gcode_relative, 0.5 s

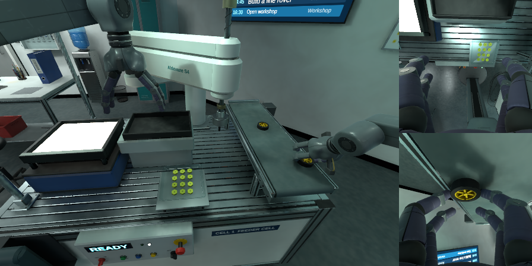R 630 -518 34, 60 -13 -79, 21 98 0, 58, tips 22 -38 176, 22 39 176, -22 33 175, -22 -33 175. L 667 159 280, 0 0 -100, 0 -100 0, 151, tips 22 88 176, 22 -88 176, -22 -88 176, -22 88 176. Camera 138 -8 526, 82 -7 -57, -9 -100 0

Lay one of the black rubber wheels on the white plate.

T1 G91 G1 X-3.2 Y0.9 Z28.9 A0.0 B0.0 C0.0 S41.7
T1 M100 (thumb) 0.0 11.3 -3.0
T1 M100 (index) 0.0 -13.6 -4.1
T1 M100 (middle) 0.0 -12.4 -3.2
T1 M100 (ring) 0.0 12.4 -3.2
